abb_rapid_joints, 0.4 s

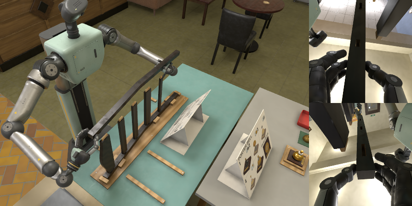R joints 23 66 -35 79 -12 95 -19, 489 -336 417, -4 93 37, -99 -9 10, 28, tips 0 -14 145, 23 37 146, 0 32 146, -23 37 147. L joints -3 49 -3 87 -9 92 -10, 456 341 418, 6 -75 65, 99 -1 -11, 28, tips 0 15 145, 23 -37 147, 0 -31 147, -23 -37 147. Torso joints 759. Base. Camera 1113 -755 1375, -38 59 -71, 82 57 3
T_ROB_R: MoveAbsJ [22.9,66.3,-34.9,78.9,-12.3,94.9,-18.8], vmax, fine, tool0;
T_ROB_R: g_MoveTo 27.9;
T_ROB_R: Set_thumb [0.0,-13.8,145.4];
T_ROB_R: Set_index [23.0,37.1,146.5];
T_ROB_R: Set_middle [0.0,31.8,146.5];
T_ROB_R: Set_ring [-23.0,36.9,146.6];
T_ROB_L: MoveAbsJ [-3.4,49.2,-3.0,86.6,-9.2,92.0,-9.5], vmax, fine, tool0;
T_ROB_L: g_MoveTo 27.9;
T_ROB_L: Set_thumb [0.0,15.1,145.2];
T_ROB_L: Set_index [23.0,-36.7,146.7];
T_ROB_L: Set_middle [0.0,-30.6,146.8];
T_ROB_L: Set_ring [-23.0,-36.7,146.7];
Set_torso [759.4];
Set_base [0.0,0.0,0.0];

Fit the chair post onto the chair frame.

T_ROB_R: MoveAbsJ [35.1,62.3,-45.8,70.6,-6.7,98.6,-19.3], vmax, fine, tool0;
T_ROB_R: g_MoveTo 13.1;
T_ROB_R: Set_thumb [0.0,3.8,137.6];
T_ROB_R: Set_index [23.0,37.4,146.3];
T_ROB_R: Set_middle [0.0,6.8,139.3];
T_ROB_R: Set_ring [-23.0,36.8,147.0];
T_ROB_L: MoveAbsJ [9.6,49.5,-14.4,77.3,-5.9,97.4,-13.1], vmax, fine, tool0;
T_ROB_L: g_MoveTo 13.5;
T_ROB_L: Set_thumb [0.0,-1.7,138.2];
T_ROB_L: Set_index [23.0,-36.6,146.9];
T_ROB_L: Set_middle [0.0,-6.9,140.3];
T_ROB_L: Set_ring [-23.0,-36.5,146.9];
